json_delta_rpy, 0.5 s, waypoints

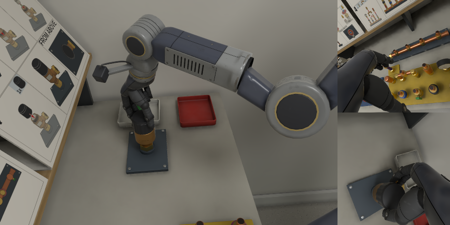R 485 -525 119, -11 31 -94, 29 -90 -33, 53, tips 13 13 124, 24 81 125, 5 81 125, -10 42 57, -22 42 51. L 425 -52 263, 0 0 -100, -100 0 0, 96, tips 15 12 123, 21 -106 124, 4 -106 125, -13 -107 122, -28 -104 102. Base. Camera 582 4 591, -23 -73 -65, -94 35 -6

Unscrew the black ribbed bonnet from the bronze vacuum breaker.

{"right": {"position": {"x": 1.4, "y": 2.8, "z": 0.0}, "rotation": {"roll": 1.0, "pitch": -0.3, "yaw": 67.3}, "grip": 0.39, "thumb": {"thumb_x": 4.9, "thumb_y": 32.0, "thumb_z": -7.0}, "index": {"index_x": -1.2, "index_y": -17.3, "index_z": -2.9}, "middle": {"middle_x": 0.3, "middle_y": -16.9, "middle_z": -4.1}, "ring": {"ring_x": 0.2, "ring_y": 1.4, "ring_z": -1.3}, "little": {"little_x": 0.7, "little_y": -0.8, "little_z": 0.5}}, "left": {"position": {"x": 0.3, "y": 0.5, "z": -0.1}, "rotation": {"roll": 0.0, "pitch": -0.1, "yaw": 0.0}}}
